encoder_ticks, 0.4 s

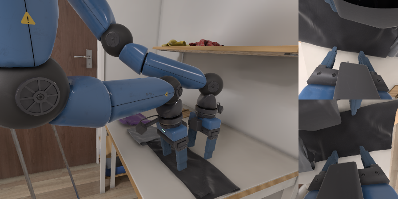R joints -26 -4 95 -6 -78 24, 428 -72 32, 24 1 -97, 3 -100 0, 70. L joints -31 34 43 0 -77 -145, 538 -59 37, 0 0 -100, -8 100 0, 70. Torso joints 734. Base. Camera 134 -460 336, 43 87 -25, 90 -42 8
1756,1998,3127,1984,1164,2326,70,1696,2434,2537,2047,1174,404,70,734,0,0,2048

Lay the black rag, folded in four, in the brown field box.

1757,2009,3102,1987,1170,2326,70,1686,2457,2476,2047,1211,390,70,734,0,0,2048
